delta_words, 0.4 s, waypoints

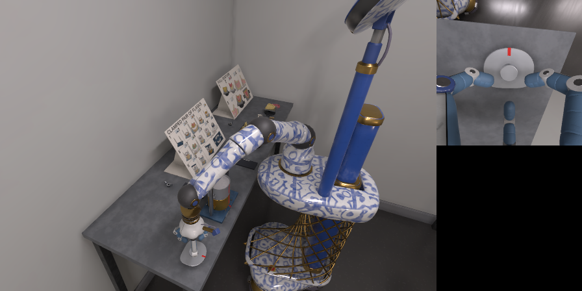R -90 836 547, 0 100 -1, -77 -1 -64, 48, tips 0 -32 133, 28 16 132, -27 16 132. Base. Camera 902, 0 58 82, 100 0 0

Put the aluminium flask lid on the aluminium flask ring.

R left 4 down 57 away 2 cw 1t500500500i500500500m500500500 B500500500
